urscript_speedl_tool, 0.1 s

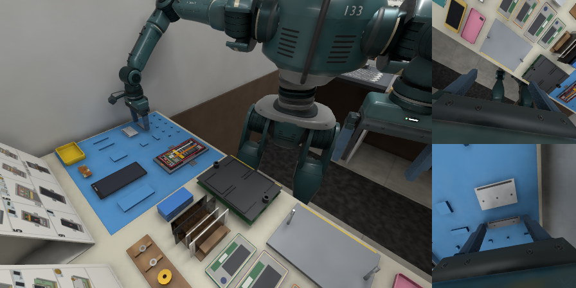R -309 510 773, 0 100 0, -73 0 69, 81. L 296 260 283, 0 100 0, -92 0 40, 110. Base. Camera 532, 2 62 78, 100 -3 0

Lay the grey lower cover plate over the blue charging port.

speedl(in_tool([0.001, 0.000, 0.013, 0.00, 0.00, 0.00]), a=5) # right
rq_move(67) # right
speedl(in_tool([0.000, 0.000, 0.000, 0.00, 0.00, 0.00]), a=5) # left
rq_move(0) # left
set_base([0.000, 0.000, 0.00])
